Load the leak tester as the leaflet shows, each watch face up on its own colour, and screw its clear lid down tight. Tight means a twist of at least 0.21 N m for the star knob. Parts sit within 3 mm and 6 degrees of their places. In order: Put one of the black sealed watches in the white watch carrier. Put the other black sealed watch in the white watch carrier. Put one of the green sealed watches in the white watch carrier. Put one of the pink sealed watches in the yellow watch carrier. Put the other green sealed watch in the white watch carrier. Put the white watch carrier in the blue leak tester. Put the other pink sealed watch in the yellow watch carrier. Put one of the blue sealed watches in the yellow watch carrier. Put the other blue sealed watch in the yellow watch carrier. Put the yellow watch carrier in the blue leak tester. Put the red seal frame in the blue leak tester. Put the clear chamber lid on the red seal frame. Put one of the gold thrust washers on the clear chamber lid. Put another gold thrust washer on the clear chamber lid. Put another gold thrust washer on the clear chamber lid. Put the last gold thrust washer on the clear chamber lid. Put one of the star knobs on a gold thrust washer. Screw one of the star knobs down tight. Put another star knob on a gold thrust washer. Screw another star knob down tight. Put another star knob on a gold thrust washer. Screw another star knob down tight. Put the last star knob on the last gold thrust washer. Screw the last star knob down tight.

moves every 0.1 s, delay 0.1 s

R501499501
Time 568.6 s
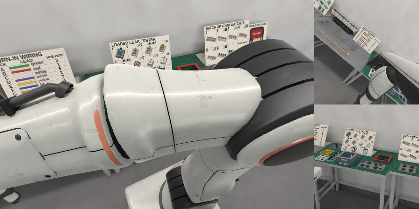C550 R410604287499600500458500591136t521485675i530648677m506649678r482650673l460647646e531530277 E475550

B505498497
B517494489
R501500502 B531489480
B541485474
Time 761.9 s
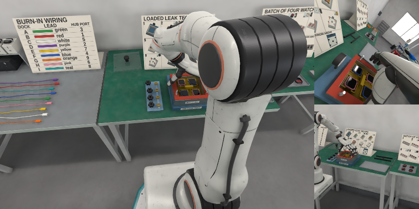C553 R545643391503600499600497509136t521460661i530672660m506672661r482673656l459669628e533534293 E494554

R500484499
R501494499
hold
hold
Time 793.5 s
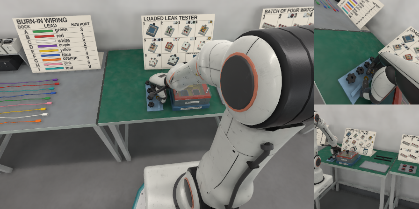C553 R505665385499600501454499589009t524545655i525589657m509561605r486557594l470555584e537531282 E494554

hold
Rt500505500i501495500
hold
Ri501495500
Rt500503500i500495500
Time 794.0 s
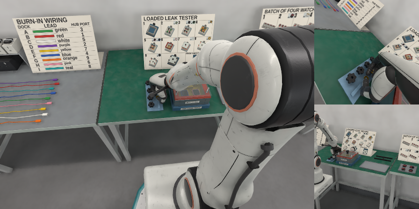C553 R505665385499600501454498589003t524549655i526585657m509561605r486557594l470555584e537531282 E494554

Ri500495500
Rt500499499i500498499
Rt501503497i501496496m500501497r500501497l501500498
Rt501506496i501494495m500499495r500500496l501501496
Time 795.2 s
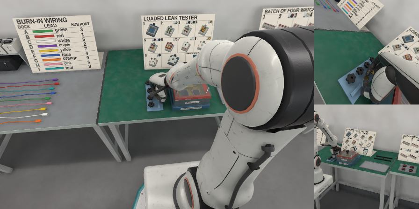C553 R505664385499600502454498589003t524548655i525583657m509561593r486558583l470558575e537531282 E494554

R505470499
R511462499m500502498r500502498
R521455498
R532454497
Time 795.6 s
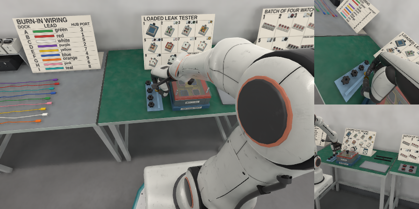C553 R508650385499600502454497589004t524548655i525583657m509563590r486559580l469559573e539529272 E494554

R542457496r499502499
R551463496
R557472495
R561481494
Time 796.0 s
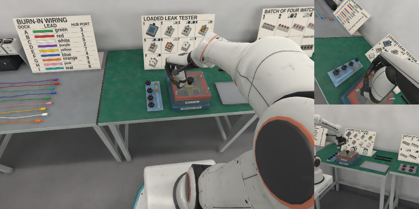C553 R527632383499600503454497589004t524548655i525583657m509564589r485561580l469559572e539530260 E494554

R563490494
R561498495
R555506495
R544513496498500499500
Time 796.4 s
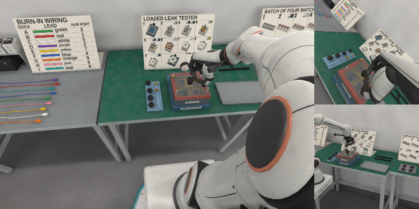C553 R554629380499600503454497589004t524548655i525583657m509564589r485561580l469559572e537530261 E494554

R533518497
R521519498
R510516499
R503510499
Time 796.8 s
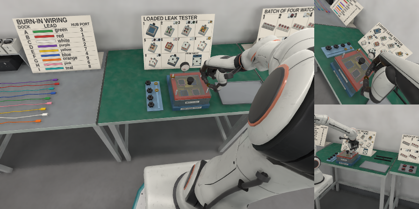C553 R566636379499600501454498589004t524548655i525583657m509564589r485561580l469559572e540529269 E494554

hold
hold
hold
R500500500
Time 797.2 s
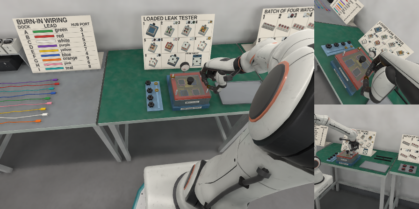C553 R567638379499600501454499589004t524548655i525583657m509564589r485561580l469559572e541529270 E494554

hold
hold
R500500500
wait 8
R500501499
R501502499
R501502499
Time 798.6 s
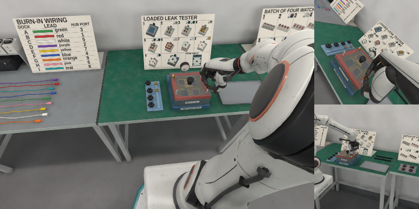C553 R567639379500600501454499589004t524548655i525583657m509564589r485561580l469559572e541529270 E494554

R500502499
hold
R500501500
R500501501
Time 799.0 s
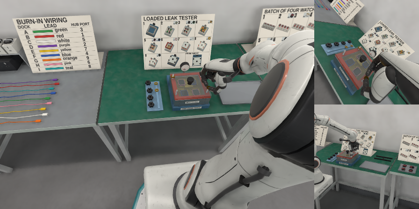C553 R567639379500600501454499589004t524548655i525583657m509564589r485561580l469559572e541529271 E494554

R500501501
R500501500
R500501499
R500503499
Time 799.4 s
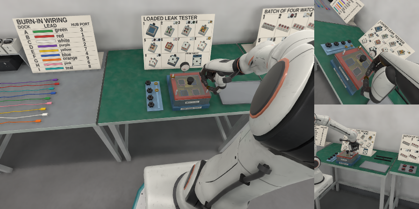C553 R567640379500600501454499589004t524548655i525583657m509564589r485561580l469559572e542529271 E494554

R500505499
R500506499
R500505499
R500505499
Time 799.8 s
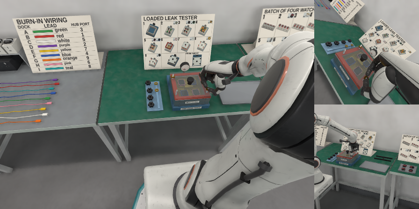C553 R567642379500600501454499589004t524548655i525583657m509564589r485561580l469559572e542530272 E494554

R500505500
R500504500
hold
hold
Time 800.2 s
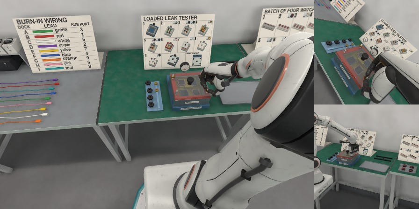C553 R567644379499600501454499589004t524548655i525583657m509564589r485561580l469559572e543530273 E494554

R500500499
hold
Rt501504498i501496498l500501500
Rt500501500i500499500l500500501
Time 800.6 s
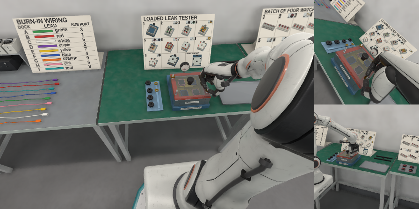C553 R567644379500600501454499589004t524548655i525583657m509564589r485561580l469559572e543530273 E494554

Rt500499500i500501500l500499500
Rt500498500i500502500l501499500
Rt500497500i500503500l501500500
R500499500t500496500i499506500m500499503r500499502l501500502
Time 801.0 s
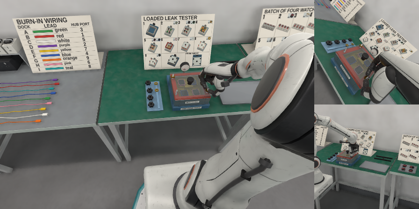C553 R567644379500600501454499589006t524547655i525584657m509564589r485561580l469559573e543530273 E494554

hold
Rm500499505r500498503l501498503
Rm500499508r500498506l501497504
Rm500500509r500499506l500499503
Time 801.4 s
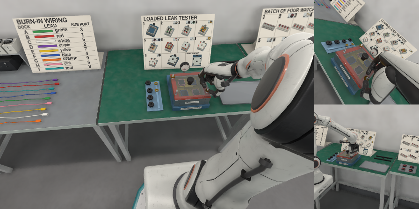C553 R567644379500600501454499589011t524544655i525590657m509562594r485559583l469557575e543530273 E494554

Rt501501500i500499500m500500508r500500505l501497504
Rm500500503r500501505l502498504
R500496500m500500503r500500503l502499504
R500488499m500500503r500500503
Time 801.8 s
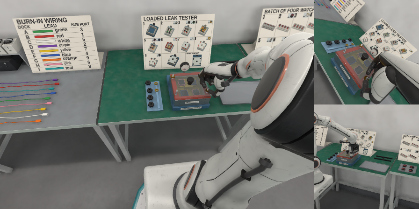C553 R567644379500600501454499589010t524544655i525589657m509562603r486559590l470554581e543530273 E494554

R497480500r500499502l500501502
R491473502500499500500r500499502
R479472506500498500500l500501502
R462476511500497500500r500499501
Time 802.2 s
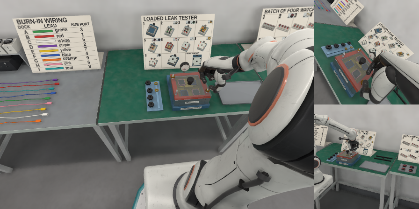C553 R564635380500600501453499588010t525545655i525589657m509562605r486558593l470555584e541529269 E494554

R448484515500497500500
R441493518500497500500
R438501519500496501500
R438509518500496501500
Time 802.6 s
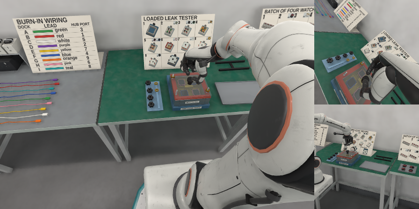C553 R541629387501600501449500586010t525545655i525589657m509562605r486557594l470556585e539529266 E494554

R440518517501497501500
R443527516502497501500
R450535514502497502500
R461539511501497502500
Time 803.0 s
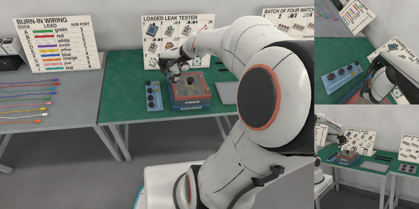C553 R515638394501600500444501583010t525545655i525589657m509562605r486557594l470556585e540530275 E494554

R473540507
R484537504
R493529501502500502500
R498520500
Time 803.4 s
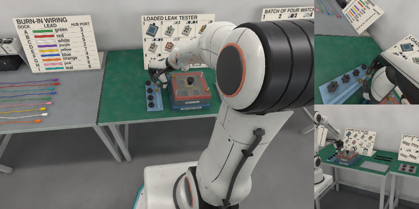C554 R505655397500600500443500582010t525545655i525589657m509562605r486557594l470556585e537532288 E494554

R501513499
hold
R501501499501500500500
hold
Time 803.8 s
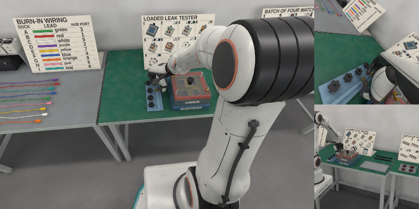C553 R504660398499600501443499582010t525545655i525589657m509562605r486557594l470556585e537533291 E494554

hold
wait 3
R500498499
hold
hold
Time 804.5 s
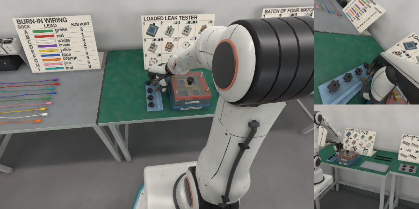C553 R504660398499600501442499582010t525545655i525589657m509562605r486557594l470556585e537533291 E494554

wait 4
R500505500
R500510500
R500511499
R500508499
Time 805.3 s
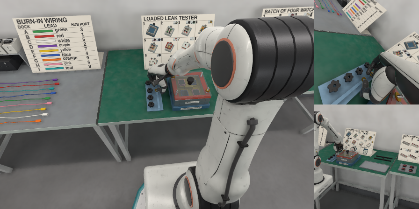C553 R504662398499600501442499582010t525545655i525589657m509562605r486557594l470556585e537533293 E494554

R500506499
R500504499
hold
hold
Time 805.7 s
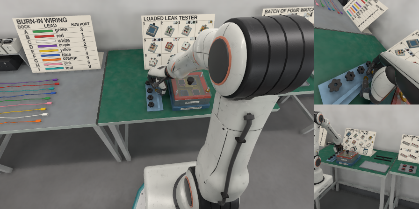C553 R504665398499600501442499582010t525545655i525589657m509562605r486557594l470556585e537534295 E494554

hold
Rt500505500i501494500
hold
Ri501494500
Rt500503500i501494500
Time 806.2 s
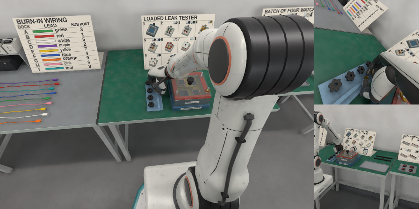C553 R504665398499600501442499582004t525548655i525585657m509562605r486557594l470556585e536534295 E494554

Rt500499500i500498499
Rt500502498i500496497m500500498r500500498l501500498
Rt501505496i501494495m500499495r500500496l501500496
Rt501507496i501494496r500500496
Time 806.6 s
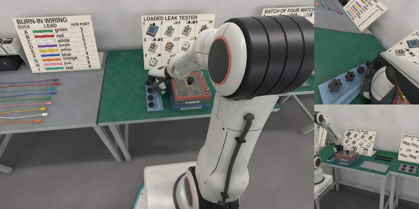C553 R504665398499600501442499582003t524548655i526582657m509562605r486557593l470556584e536534295 E494554

Rt501509496i501493497m500500495r500500496l501501496
Rm500500495r500500496l501501496
Rr500501496
Rm500500496r500501496l500501497
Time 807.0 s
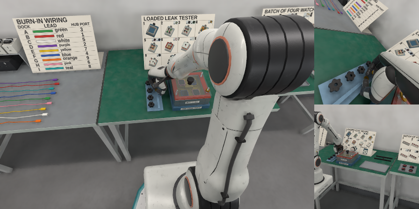C553 R504665398499600501442499582003t525548655i525582657m509561598r486557588l470557579e536534295 E494554

Rm500500496r500501496l500501497
R501496500
R501488500m500501496r500501497l500501497
R503478500
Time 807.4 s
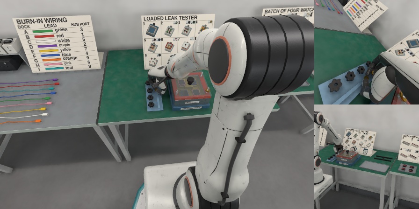C553 R504665398499600501442499582003t525548655i525583657m509561593r486558583l470558575e537534294 E494554

R505470500m500501497r499502498l500501498
R511462501m500502498r499502498
R519455502
R530453504
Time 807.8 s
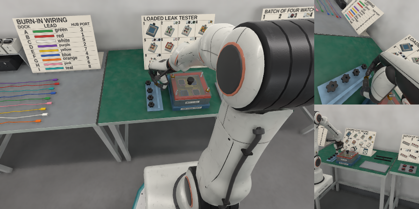C553 R506652398499600502442498582004t525548655i525583657m509563589r486560580l469559573e538532287 E494554

R541456506
R550464507
R556472508
R559481509
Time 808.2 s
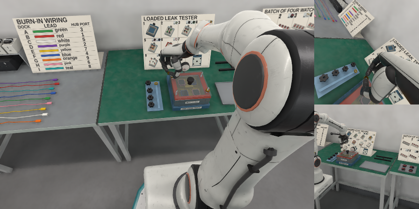C553 R523634400499600502442497582004t525548655i525583657m509564589r486560580l469559572e541530280 E494554

R562489509
R560498509
R554505508
R545512507
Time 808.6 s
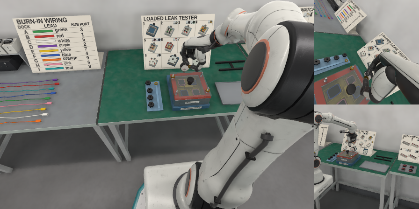C553 R548628404499600502442498582004t525548655i525583657m509564589r486560580l469559572e545531285 E494554

R533517504
R520518502
R509515501
R502510500
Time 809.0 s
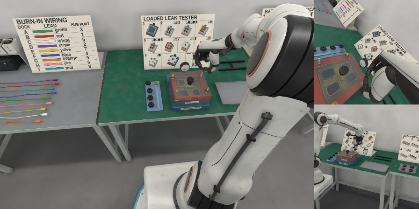C554 R563635406499600501442498582004t525548655i525583657m509564589r486560580l469559572e550534293 E494554

R500504499
hold
hold
hold
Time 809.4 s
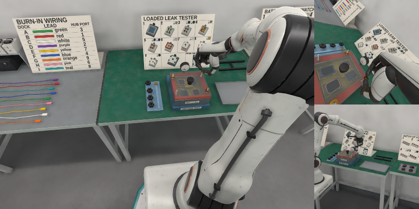C553 R564638407499600501442499582004t525548655i525583657m509564589r486560580l469559572e551534294 E494554

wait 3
R500500499
R500502498
R499503498
R499502499
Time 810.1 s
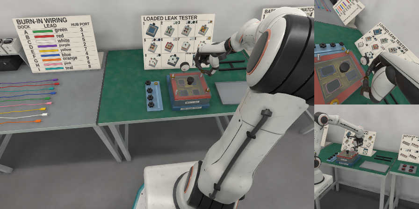C553 R564639406500600501442499582004t525548655i525583657m509564589r486560580l469559572e551534294 E494554

R500501500
hold
R500501500
hold
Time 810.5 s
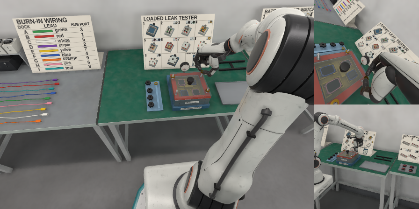C553 R564639406500600501442499582004t525548655i525583657m509564589r486560580l469559572e551534294 E494554

R500501500
R500501499
R500502499
R500503498
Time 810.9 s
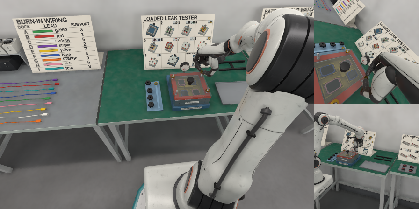C553 R564640407500600501442499582004t525548655i525583657m509564589r486560580l469559572e551535295 E494554

R500504498
R500505499
R500506499
R500505499
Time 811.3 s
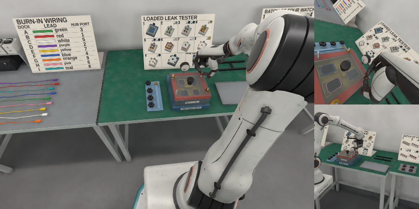C553 R564642407500600501442499582004t525548655i525583657m509564589r486560580l469559572e551535295 E494554

R500504499
hold
R500500499
hold
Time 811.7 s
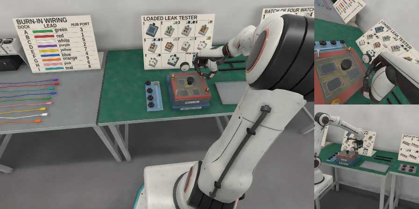C553 R564644406500600501442499582004t525548654i525583657m509564589r486560580l469559572e552535296 E494554

hold
Rt500504499i501495498
Rt500501500i500499500
Rt500499500i500501500
Rt500498500i500502500
Rt500497500i500503500
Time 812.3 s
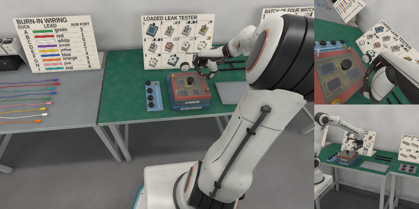C553 R564644406500600501442499582004t525548655i525583658m509564589r486560580l469559572e552535296 E494554

Rt500496500i499506500m500499505r500498503l500499502
Rt500498500i499505499m500499508r500498509l501497508
Rm500499508r500498508l500499506
Ri500500499m499500509l500499503
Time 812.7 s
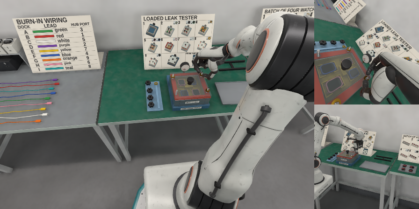C553 R564644406500600501442499582011t525544655i525589657m509563595r486558586l469557578e552535296 E494554

Rm499499508r500500503l500500502
Rm500498505r500500503l501500502
Rm500500503r500500503l501500502
R500496499r500500503l501500502
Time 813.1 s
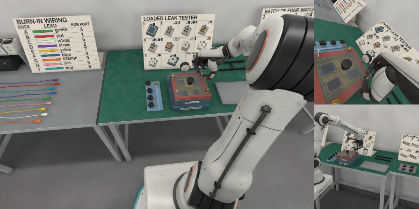C553 R564644406500600501442499582010t525544655i525589656m509561603r486557590l469557580e552535296 E494554

R500489499m500501502r500500503l500500502
R497480499l500500502
R491473500l500499502
R479473501l501499501
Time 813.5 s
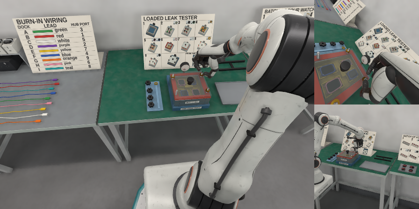C554 R564640406499600501442499582010t525544655i525589656m509562605r486557594l469557583e551534294 E494554

R463477502l501499501
R449484502
R441493503
R438502503
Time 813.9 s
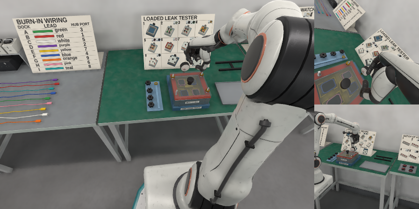C553 R549630408500600501443499582010t525544655i525589656m509562605r486557594l470555584e546532289 E494554

R438510503
R441517503
R445526503
R452534502
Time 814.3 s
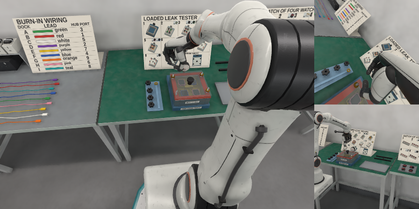C553 R522634410500600500442500582010t525544655i525589656m509562605r486557594l470555584e541532289 E494554

R463539501
R475539500
R486534500
R494528500
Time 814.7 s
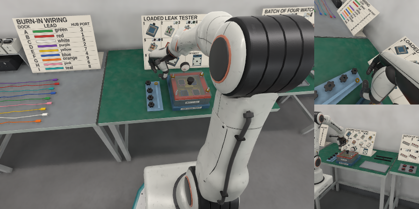C554 R505650411500600500442500582010t525544655i525589656m509562605r486557594l470555584e537535297 E494554

R498520499
R501512499
R501504499
hold
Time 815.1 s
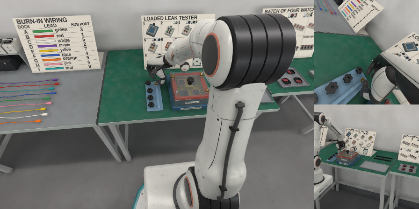C554 R503659411500600501442499582010t525544655i525589656m509562605r486557594l470555584e536536301 E494554

hold
hold
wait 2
R501504499
R500509499
